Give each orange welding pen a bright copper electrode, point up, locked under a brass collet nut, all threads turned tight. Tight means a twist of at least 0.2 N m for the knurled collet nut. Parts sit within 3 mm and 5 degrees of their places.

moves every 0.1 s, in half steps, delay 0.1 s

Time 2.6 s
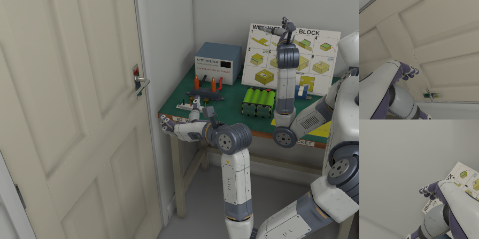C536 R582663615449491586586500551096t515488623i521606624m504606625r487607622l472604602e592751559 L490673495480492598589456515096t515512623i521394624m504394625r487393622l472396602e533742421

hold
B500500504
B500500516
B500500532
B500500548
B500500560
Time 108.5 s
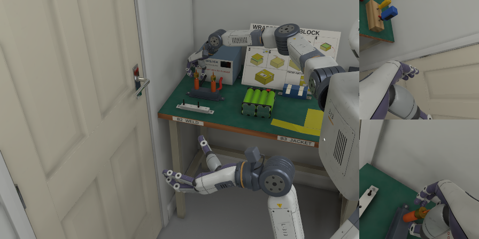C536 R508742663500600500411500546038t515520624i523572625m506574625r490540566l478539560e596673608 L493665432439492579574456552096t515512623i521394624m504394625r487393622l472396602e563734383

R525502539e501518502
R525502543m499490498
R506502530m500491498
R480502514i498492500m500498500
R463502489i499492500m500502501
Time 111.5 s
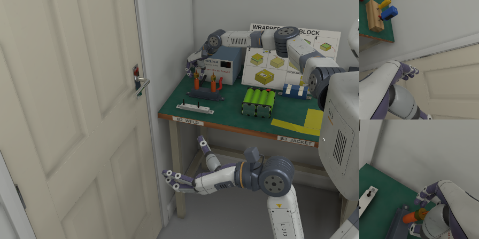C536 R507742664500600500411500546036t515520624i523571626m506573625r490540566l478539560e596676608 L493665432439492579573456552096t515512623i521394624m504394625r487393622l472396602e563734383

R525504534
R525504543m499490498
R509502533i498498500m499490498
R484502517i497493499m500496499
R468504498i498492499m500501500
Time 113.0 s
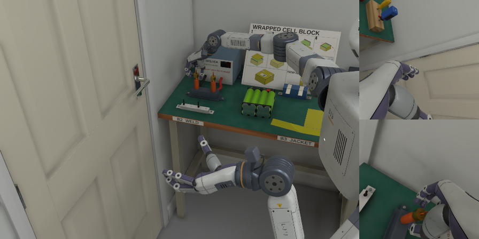C536 R507743665500600500411500546037t515520624i524573625m506573625r490540566l478539560e594683608 L493665432439492579573456552096t515512623i521394624m504394625r487393622l472396602e563734383

R530500499e512434503
R529502524e506486499
R525502539m500493499
R522504541m499491499
R498502528i498495500m500492499
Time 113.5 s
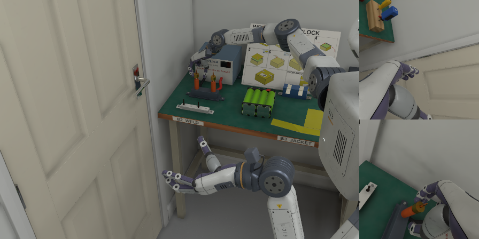C536 R511742666499600500411499546042t515521624i526577626m507577626r490540566l478539560e597672608 L493665431439492579573456552096t515512623i521394624m504394625r487393622l472396602e563734383

R472502507i497492500m500499500
R461502479i498493499
R469500464i500498499m500502500
R497498461i501501500
R522500472m500501500
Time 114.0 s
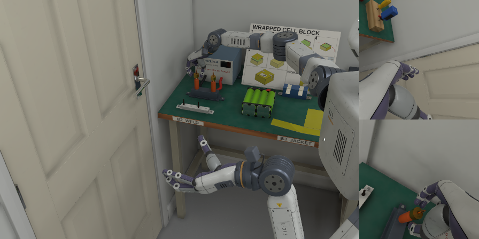C536 R508742667500600500411500547036t515520624i523571625m506572625r490540566l478539560e594682608 L493665432439492579573456552096t515512623i521394624m504394625r487393622l472396602e563734383

R532500498
R527502523
R525504539m499492499
R520504541m499490498
R500502527m499492498
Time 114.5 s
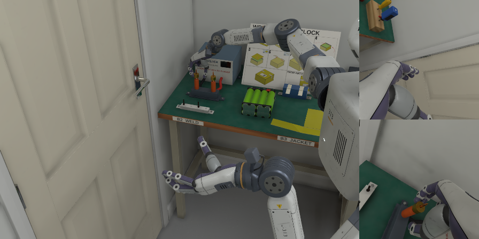C536 R511742666500600500411500546042t515521624i525577626m507578626r490540566l478539560e596672608 L493665431439492579573456552096t515512623i521394624m504394625r487393622l472396602e563734383

R474502506i498492499m500499500e477588493
R462502481i498493499m500502501e482558495
R470502466i499498500e500504500
R495496462i500501500
R521498470
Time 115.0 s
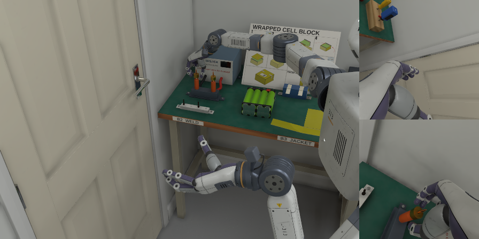C536 R507743666500600500411500547036t515520624i523571625m506573626r490540566l478539560e594684608 L493665432439492579573456552096t515512623i521394624m504394625r487393622l472396602e563734383

R532502498
R527502525m500498499
R524504540m499492498
R520504541m499490498
R500502529m499491498
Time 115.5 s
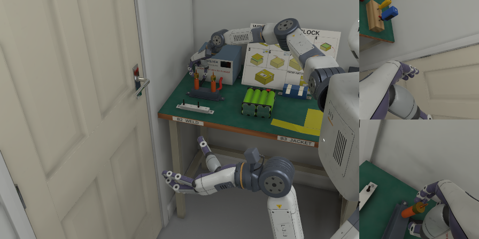C536 R511742666500600500411500546042t515520624i525576626m507578626r490540566l478539560e596672608 L493665431439492579573456552096t515512623i521394624m504394625r487393622l472396602e563734383

R475502508i498492500m500499500
R462502481
R469500464i500498500m500503501
R496498460i500501500
R522498472m500501500e520396504
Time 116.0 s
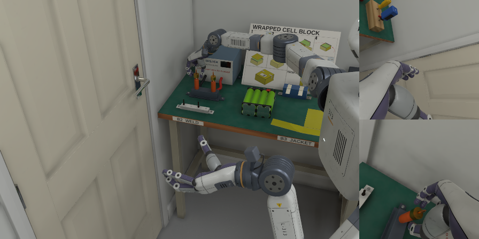C536 R508743667500600500411500547036t515520624i523572626m506572625r490540566l478539560e594684608 L493665432439492579573456552096t515512623i521394624m504394625r487393622l472396602e563734383

R532500498
R528502526
R524504540m500492499
R520502541m499490498
R500500529i499496499m500491498
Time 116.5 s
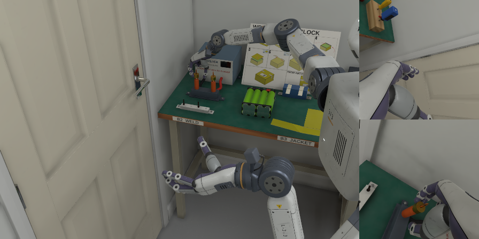C536 R511742666500600500411500546042t515520624i525577626m507578626r490540566l478539560e596672608 L493665431439492579573456552096t515512623i521394624m504394625r487393622l472396602e563734383

R476502510i499497499m500498499
R467508492t501505499i500497499m500499500l501500499
R474510484t501510498i500497499m500498499r500500497l501500497
R489508487t501512498i499495499m500496499
Rt500497501i500501501m500501501r500500501l500500501
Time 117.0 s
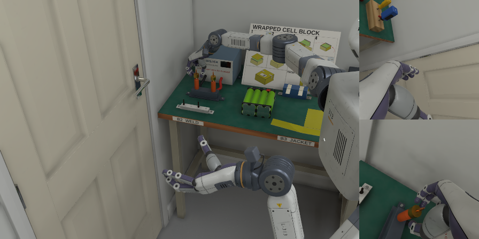C536 R508744668500600500411500546031t515525623i524574625m506570624r490540565l479539558e593685607 L493665432439492579573456552096t515512623i521394624m504394625r487393622l472396602e563734383

Rt500499501i500500501m500500501r500500502l500500502
Rt500495501i500498500m500502501
Ri500497500r500500501
R500500500500498500500t500498500
R502498499500494500500
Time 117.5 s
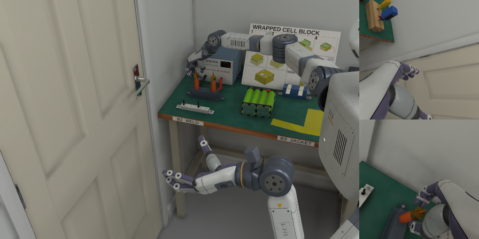C536 R507744667500600500411500546031t515524624i523571625m506570625r490540566l479539559e593685607 L493665432439492579573456552096t515512623i521394624m504394625r487393622l472396602e563734383

Rt500512500i500489500m500489500
Rt500504500i500498500m500498500
Rt501515497i499492498m500493498r500500498l500500498
Rt502524491i498490496m499490495r500500497
Rt503531487i498486495m499486494l500500497
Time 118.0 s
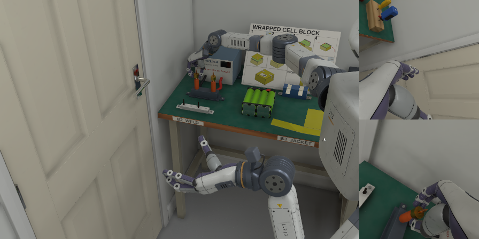C536 R508744667500600500410500544021t515529624i523565625m507565625r490540565l479539559e593685607 L493665432439492579573456552096t515512623i521394624m504394625r487393622l472396602e563734383

R498500501t503529488r500500497
R498500501500508500500t503529488i498486496m500486495r500500497l501501498
R499500503500524500500m500486494r500500497l501501498
R499500503500536500500i499487496r500500497l500501498
R499500503500542500500t503530487l500500498
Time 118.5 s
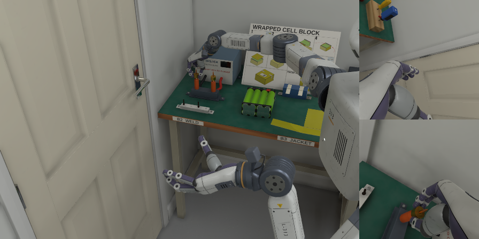C536 R508744667500600500413500550016t515531624i523562625m507563625r491540561l479540555e594684607 L493665431439492579573456552096t515512623i521394624m504394625r487393622l472396602e563734383

R499500503500542500500t503527489i498490496m499488495r499501497l500500498
R499500503500544500500t505530488i497489496m498486494l500501498
R498500501500544500500
R501500502500542500500t508530488r500501499l500501499
R501500502502542499500i498489496
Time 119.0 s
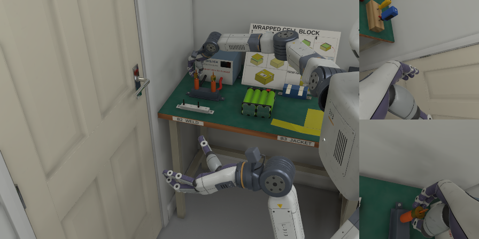C536 R507744667500600499437500577015t511532624i524561625m505563625r490541557l478541552e594682608 L493665431439492579573456552096t515512623i521394624m504394625r487393622l472396602e563734383

R501500502502544499500
R501500502500544500500t510529488r500502499
R502500504500544500500
R501500502499534498500t512529487
R501500502
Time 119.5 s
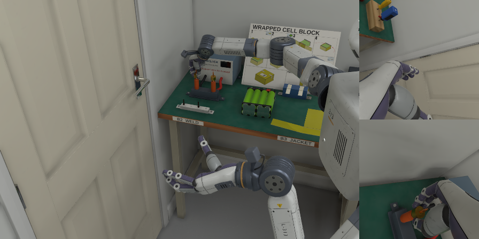C536 R507744667499600500468500595015t510532623i524561624m505563625r490543556l478542551e590688606 L493665431439492579573456552096t515512623i521394624m504394625r487393622l472396602e563734383

R501500502500506500500
hold
Rt514529487i497488495m500485493
R501500502499502498500
R501500502499510498500
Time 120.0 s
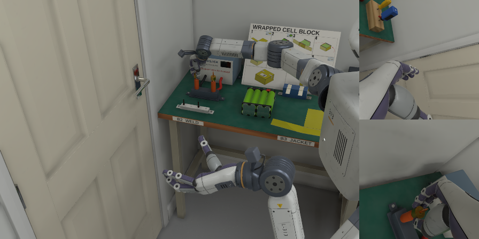C536 R507744667499600500476500597015t510532623i524561624m505563625r490543556l478542551e588690605 L493665431439492579573456552096t515512623i521394624m504394625r487393622l472396602e563734383

R503500501500518500500
hold
hold
Rt514530487
R501500502499502498500
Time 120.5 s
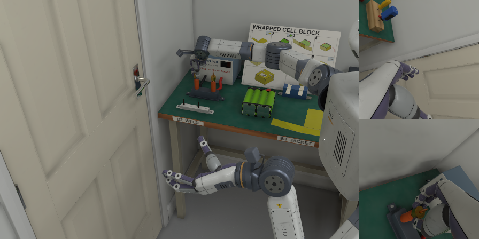C536 R507744667499600500483500599015t511532623i524561624m506563625r490543556l478542551e587691605 L493665431439492579573456552096t515512623i521394624m504394625r487393622l472396602e563734383

hold
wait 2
Rt508516495i499494498m500492497
Rt499500500i500499500m500499500
Rt500498500i500502500m500502500
R503500501500502500500t500497500i500504500m500504500
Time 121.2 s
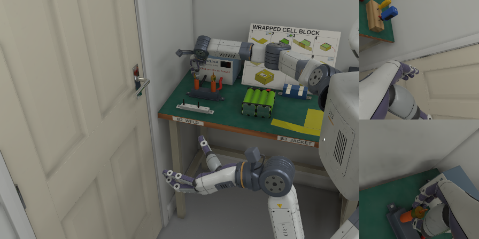C536 R507744667500600500483500599017t512530624i524561624m506564625r490543556l478542551e586692605 L493665431439492579573456552096t515512623i521394624m504394625r487393622l472396602e563734383

R502500499t502492500i500509500m500508500r500499502l500499501
Rt503492500i500510500m500506500r500496503l501498505
Rt503495500i500505500r500499505l500499503
Rt502499500i500501500r500499504l501498503
Ri500499501l501498503
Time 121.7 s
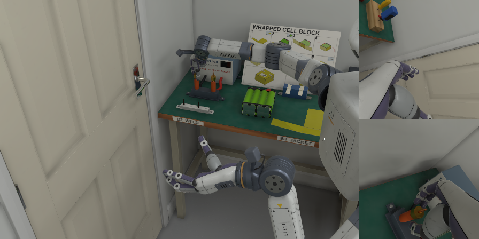C536 R508744667500600500484500599035t514521624i524572625m506571625r490540559l478540555e586692605 L493665432439492579573456552096t515512623i521394624m504394625r487393622l472396602e563734383

Rr500500502
Rr500500502l500500502
Rr500500502
Rr500500502l500500501
R500496500t500494501i500507500m501507501r500500502l500500501
R500480500t500482501i500519500m501519501r500500502
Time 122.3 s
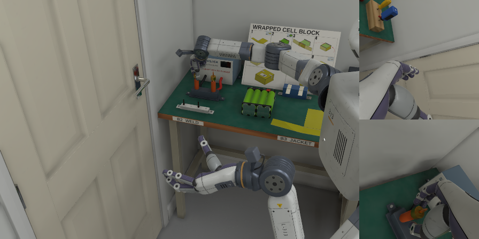C536 R508744667500600500484500599035t515521624i524571626m506572625r490540564l479538558e586692605 L493665432439492579573456552096t515512623i521394624m504394625r487393622l472396602e563734383

R500460500t500472500i500529500m500529500l500501501
R502442495503498501500t501474498i500526498m500526499
R507432488508494503500
R516434477517488507500
R526448465523482511500e575352517
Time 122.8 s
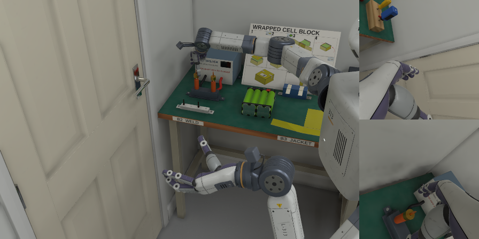C536 R508732666499600504482496598096t515489623i524605624m506605625r490540566l478539560e589686606 L493665432439492579573456552096t515512623i521394624m504394625r487393622l472396602e563734383

R529462455523478511500e569338500
R535468454521478512500
R534470455523478511500
R535472457524478513500
R531472458521478512500
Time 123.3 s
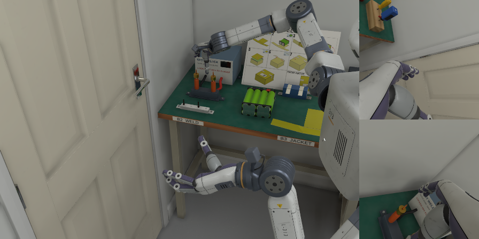C536 R515722656487596524466473590096t516488623i524606624m506606625r490540566l478539560e605653606 L493665431439492579573456552096t515512623i521394624m504394625r487393622l472396602e563734383

R528474462520480510500
R521480470517484507500
R515486480512490506500
R508494489506494504500
R503498496
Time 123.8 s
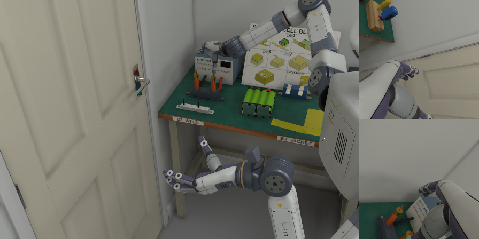C536 R520716649476590535457457580096t516488623i524606624m506606625r490540566l478539560e614643602 L493665431439492579573456552096t515512623i521394624m504394625r487393622l472396602e563734383

hold
hold
hold
hold
hold
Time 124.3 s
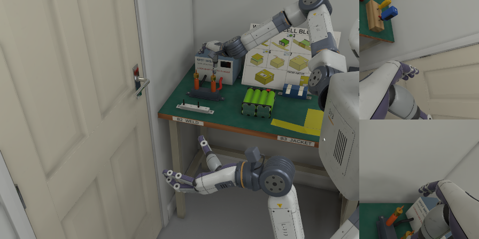C536 R521716648475590536456457579096t516488623i524606624m506606625r490540566l478539560e615642602 L493665432439492579573456552096t515512623i521394624m504394625r487393622l472396602e563734383

hold
hold
hold
hold
hold
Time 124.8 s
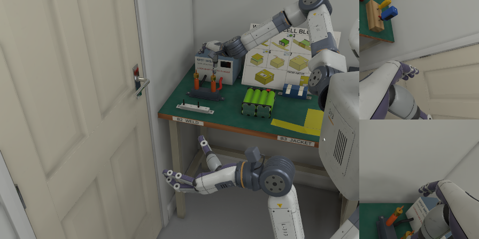C536 R521716649475590536456457579096t516488623i524606624m506606625r490540566l478539560e615642602 L493665432439492579573456552096t515512623i521394624m504394625r487393622l472396602e563734383

done
